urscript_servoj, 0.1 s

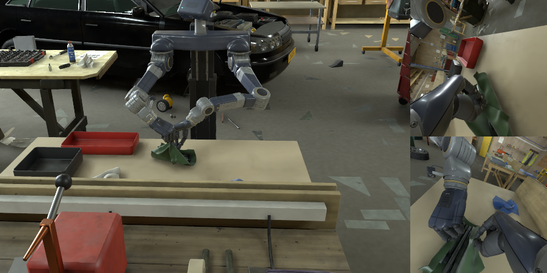R joints 17 70 -44 41 82 -95 -53, 591 -113 942, -27 8 -96, 27 96 0, 0, tips 15 40 123, 16 54 124, 7 45 63, -11 43 56, -22 42 51. L joints 17 67 -82 76 85 -49 -67, 530 -87 885, 42 -15 -89, 30 95 -2, 0, tips 14 -36 124, 24 -45 124, 6 -46 125, -10 -43 56, -22 -41 51. Torso joints 562. Base. Camera 2239 151 1744, -90 -5 -43, -6 100 -1
servoj([0.3028, 1.2255, -0.7634, 0.7125, 1.4232, -1.6527, -0.9228]) # right
rq_move(255) # right
set_thumb([0.015, 0.040, 0.123]) # right
set_index([0.016, 0.054, 0.124]) # right
set_middle([0.007, 0.045, 0.063]) # right
set_ring([-0.011, 0.043, 0.056]) # right
set_little([-0.022, 0.042, 0.051]) # right
servoj([0.2964, 1.1703, -1.4392, 1.3184, 1.4825, -0.8603, -1.1617]) # left
rq_move(255) # left
set_thumb([0.014, -0.036, 0.124]) # left
set_index([0.024, -0.045, 0.124]) # left
set_middle([0.006, -0.046, 0.125]) # left
set_ring([-0.010, -0.043, 0.056]) # left
set_little([-0.022, -0.041, 0.051]) # left
set_torso([0.562])
set_base([0.000, 0.000, 0.0000])

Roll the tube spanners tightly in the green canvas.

servoj([0.2945, 1.2335, -0.7621, 0.6902, 1.4263, -1.6600, -0.9246]) # right
set_thumb([0.019, 0.064, 0.112]) # right
set_index([0.021, 0.031, 0.112]) # right
set_middle([0.007, 0.044, 0.064]) # right
set_ring([-0.011, 0.043, 0.055]) # right
servoj([0.2909, 1.1734, -1.4364, 1.3120, 1.4773, -0.8562, -1.1652]) # left
set_thumb([0.018, -0.064, 0.112]) # left
set_index([0.019, -0.033, 0.118]) # left
set_middle([0.004, -0.033, 0.117]) # left
set_little([-0.021, -0.041, 0.051]) # left
